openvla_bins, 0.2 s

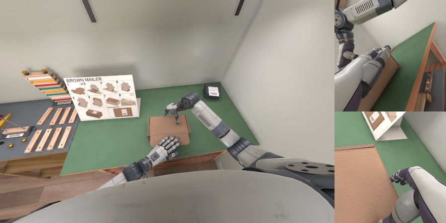R 26 44 730, -2 74 67, -71 -49 52, 96, tips 15 -10 123, 21 98 126, 4 106 125, -12 107 121, -28 104 102. L 8 243 648, 43 19 88, -63 76 15, 30, tips 55 -104 75, 27 -144 97, 4 -154 102, -18 -145 97, -40 -123 85. Base. Head -9 54. Camera 705, 0 -58 -81

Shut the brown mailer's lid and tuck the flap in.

128 128 128 128 128 128 252 129 128 128 128 128 128 128 128 128 128 128 128 128 128 128 128 128 128 128 128 128 80 128 128 128 128 128 128 128 128 128 128 128 128 128 128 128 128 128 128 128 128
